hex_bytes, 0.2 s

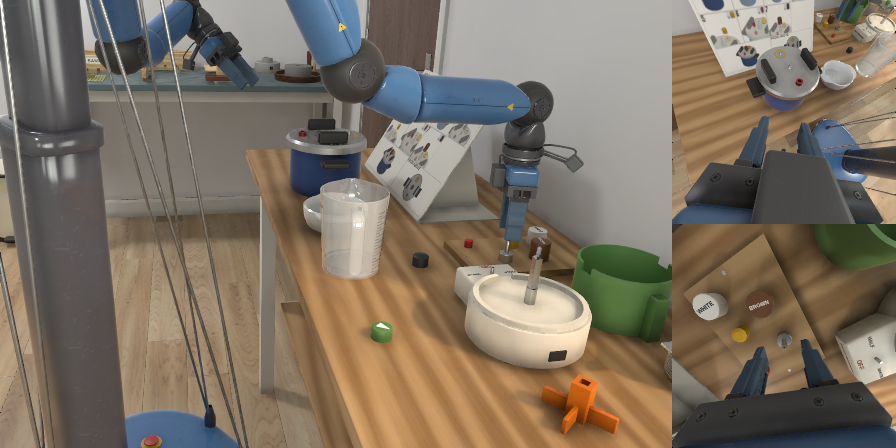R 336 409 1038, 1 100 0, -9 0 -100, 47. L -202 251 1521, 69 67 -28, -38 1 -93, 42. Base. Camera 488, 2 37 93, 100 -5 0

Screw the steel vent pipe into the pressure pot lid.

8008008008008008008048008008008008008008D6800800800
